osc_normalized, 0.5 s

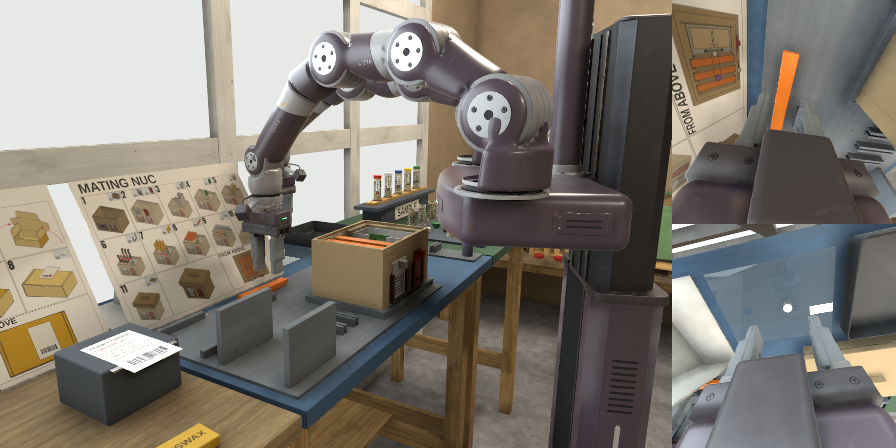R 577 -356 90, 0 0 -100, -34 -94 0, 60. L 503 -49 60, 0 0 -100, -93 36 0, 38. Base. Camera 142 950 379, 20 -96 -21, -98 -21 -1

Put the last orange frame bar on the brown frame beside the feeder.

[0.000, 0.000, 0.000, 0.000, 0.000, 0.000, -0.28, -0.001, -0.002, -0.205, -0.005, 0.007, 0.000, 0.19, 0.000, 0.000, 0.000]
